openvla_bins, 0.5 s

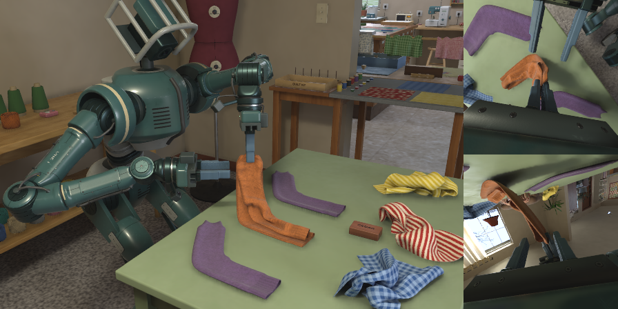R -17 39 1144, 100 -2 2, -3 -35 93, 50. L 47 7 1140, 2 99 16, -3 -15 99, 4. Base. Camera 1362, -2 -94 -35

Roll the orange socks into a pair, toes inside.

165 129 127 128 128 128 108 128 128 128 128 128 128 1 128 128 128
